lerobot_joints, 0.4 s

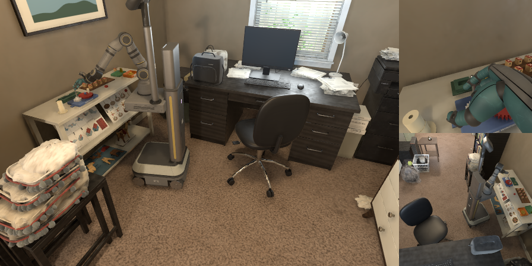R joints -16 14 18 124 70 -37 16, 525 190 952, 62 49 -61, 62 -78 0, 31, tips 12 10 104, 13 69 105, 6 37 62. Torso joints 497. Base. Camera -591 1682 1644, 11 -82 -56, -99 -13 0
{"j1.pos": -15.7, "j2.pos": 14.0, "j3.pos": 17.5, "j4.pos": 124.3, "j5.pos": 70.2, "j6.pos": -37.2, "j7.pos": 16.0, "grip.pos": 38, "thumb_x.pos": 12.5, "thumb_y.pos": 9.5, "thumb_z.pos": 104.0, "index_x.pos": 12.6, "index_y.pos": 68.7, "index_z.pos": 104.9, "middle_x.pos": 5.6, "middle_y.pos": 36.9, "middle_z.pos": 62.3, "t1.pos": 496.5, "forward.pos": 0.0, "left.pos": 0.0, "turn_left.pos": 0.0}

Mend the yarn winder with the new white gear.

{"j1.pos": -20.0, "j2.pos": 30.7, "j3.pos": 18.1, "j4.pos": 106.3, "j5.pos": 70.1, "j6.pos": -39.3, "j7.pos": 11.0, "grip.pos": 38, "thumb_x.pos": 12.6, "thumb_y.pos": 8.8, "thumb_z.pos": 104.0, "index_x.pos": 12.7, "index_y.pos": 68.8, "index_z.pos": 104.9, "middle_x.pos": 5.6, "middle_y.pos": 36.9, "middle_z.pos": 62.4, "t1.pos": 496.6, "forward.pos": -0.1, "left.pos": -0.3, "turn_left.pos": 0.0}
